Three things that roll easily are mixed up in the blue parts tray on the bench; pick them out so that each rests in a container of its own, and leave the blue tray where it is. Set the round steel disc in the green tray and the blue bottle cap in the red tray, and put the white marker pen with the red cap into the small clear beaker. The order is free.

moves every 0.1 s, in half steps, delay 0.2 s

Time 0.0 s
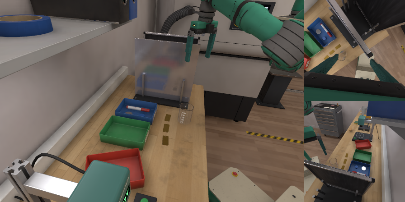C534 R559573457500600500585500552128e596529372

hold
R496502492
R493504478500500500493e517496487
R482510458502502501500e530502474
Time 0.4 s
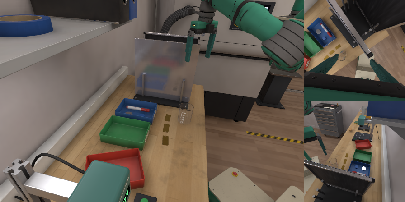C534 R559573457500600500585500552128e596529372

R468518439502506501489e543500466
R450530430504510501500e541508465
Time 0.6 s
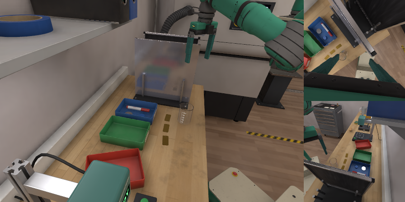C534 R557574452500600500586500552121e599529369

R437538436505512504489e522532472
R427548448505514504500e499552483
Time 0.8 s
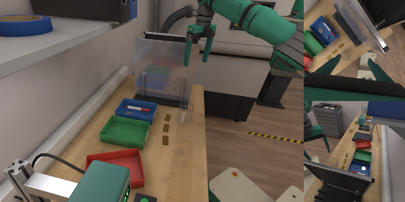C534 R552577445500600502587499549110e604530365

R422554461505514504489e485556493
R419558472505514504500e476554502
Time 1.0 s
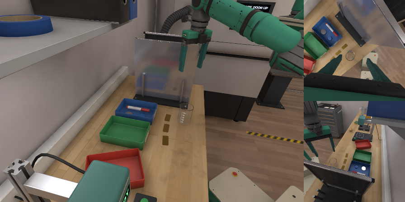C534 R544582438499600504590499544099e604536363

R416558480505514504489e470552509
R415560488505514504500e465550516
